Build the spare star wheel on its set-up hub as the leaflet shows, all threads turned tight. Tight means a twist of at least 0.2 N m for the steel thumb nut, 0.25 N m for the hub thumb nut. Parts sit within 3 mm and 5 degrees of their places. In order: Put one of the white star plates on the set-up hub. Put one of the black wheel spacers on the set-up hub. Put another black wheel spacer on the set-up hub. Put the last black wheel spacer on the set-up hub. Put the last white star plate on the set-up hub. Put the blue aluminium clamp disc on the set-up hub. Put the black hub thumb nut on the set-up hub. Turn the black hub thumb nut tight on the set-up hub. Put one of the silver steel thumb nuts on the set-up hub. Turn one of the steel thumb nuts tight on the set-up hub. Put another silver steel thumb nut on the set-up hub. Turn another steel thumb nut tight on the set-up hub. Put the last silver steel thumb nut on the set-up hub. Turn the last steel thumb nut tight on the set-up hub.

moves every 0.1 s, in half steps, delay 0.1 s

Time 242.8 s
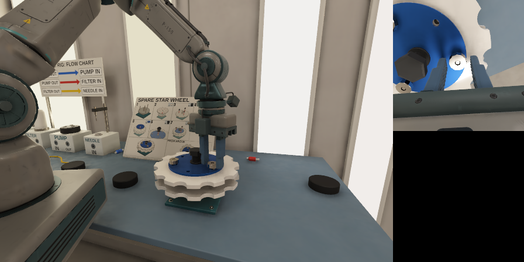C512 R509548366500600500587500451036e445432381

R500500500498382501500
R498502501498382501500
R500500500500382503500
R500500500500382503500
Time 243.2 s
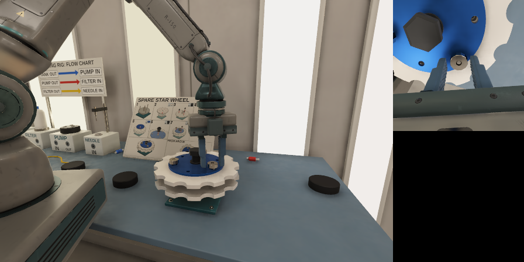C512 R509548366500600499594500534036e448427371

R500500500501382502500
R498500501501384502500
R500500500498384501500
R500500500498382501500
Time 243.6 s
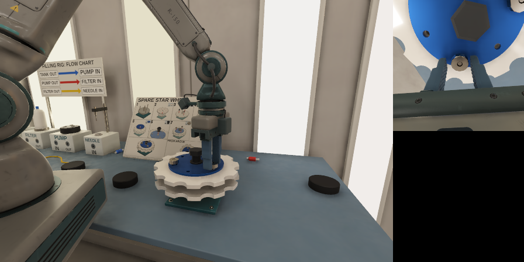C512 R509548366500600500546500589036e450424365

R500500500500382503500
R500500500501382502500
R500500500500382500500
R498500501498382501500
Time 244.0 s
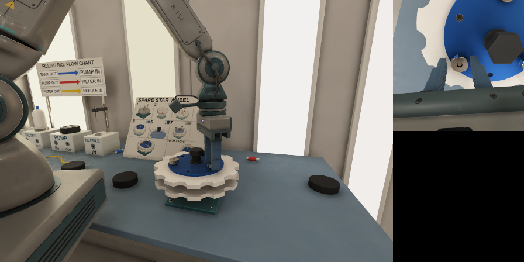C512 R509548366500600500463500593036e453423357

R498500501498382501500
R500500500501384502500
R500500500501384502500
R500500500500382500500
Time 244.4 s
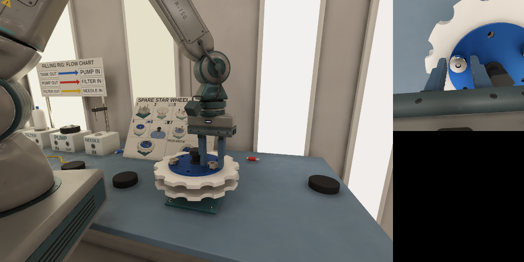C512 R509548366500600500406500533036e456422351

R500500503500382500500
R498500501500390500500
R500500500500430500500
R500500500500474500500
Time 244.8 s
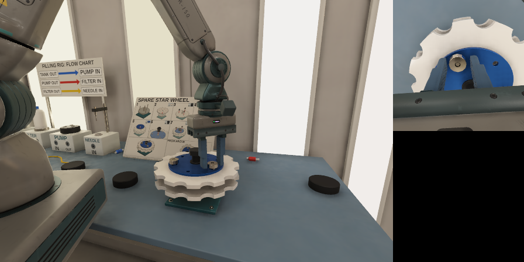C512 R509548366500600500412500452036e458421344

hold
R500500500500500500500
hold
R500500500500508500464
R500500500500550500500
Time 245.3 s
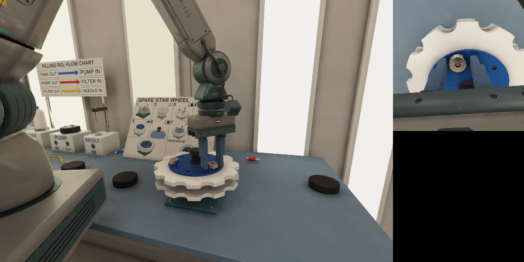C512 R509548366500600500413500451036e458421344

R500500500500594500500
R499500498500618500500
R499500498500622500500
R499500498500622500500
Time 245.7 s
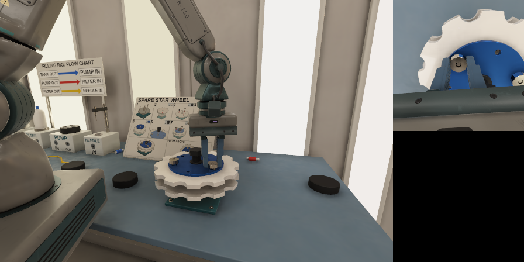C512 R509548366500600500401500515024e456422349

R499500498500622500500
R499500498500622500500
R499500498499622498500
R499500498499622498500
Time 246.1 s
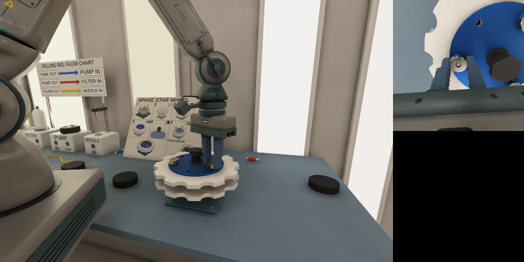C512 R509548366500600500440500580024e455422354

R499498496499620498500
R499498496499620498500
R499498496499622498500
R499498496499622498500
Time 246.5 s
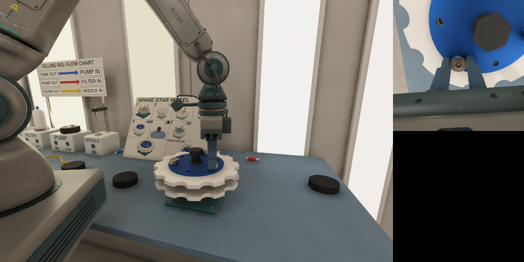C512 R509548366499600500534500594024e451424364

R499498496499622498500
R499498496498622497500
R499498496498622497500
R499496496500622497500
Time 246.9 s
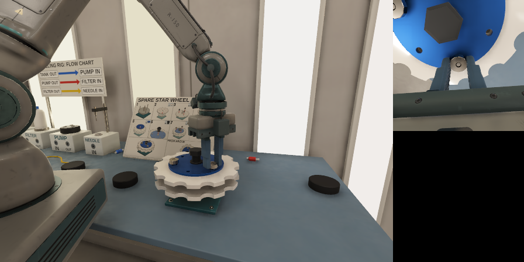C512 R509548366499600500590501543024e449427370

R499496496500622497500
R499496496500622497500
R498500501500476500500
hold
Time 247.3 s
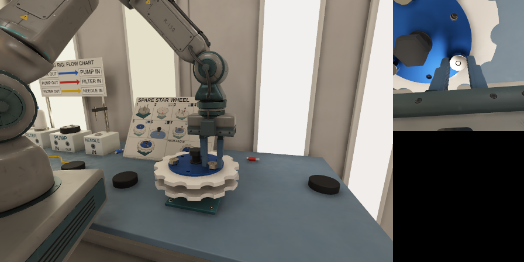C512 R509548366500600500590500456026e446430378

R500500500
hold
hold
R500500500500526500500
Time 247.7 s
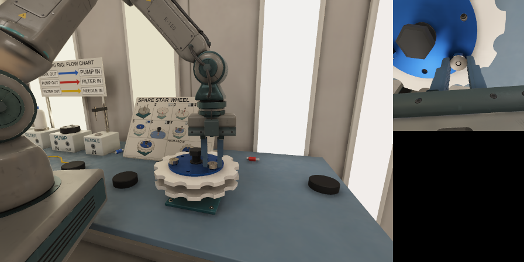C512 R509548366500600500599500490024e447429376

R500500500500552500500
R500500500500564500500
R500500500502558499500
R500500500502536499500
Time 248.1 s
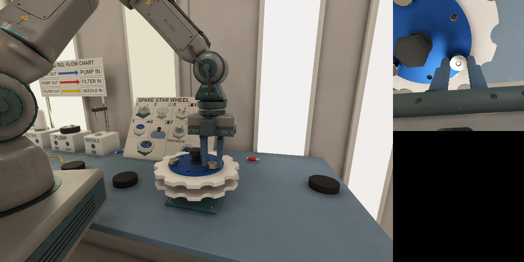C512 R509548366499600500591501458026e446431380

hold
hold
R500500500500534500500
R500500500500566500500
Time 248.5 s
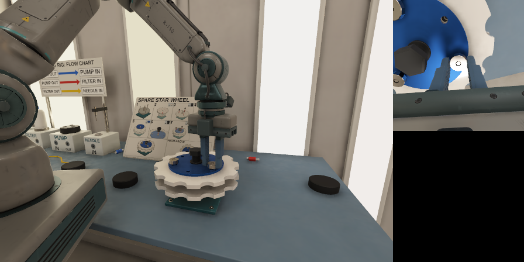C512 R509548366500600501585501447026e445432382

R500500500499580498500
R502500499499572498500
R502500499500548500500
R502500499500522500500
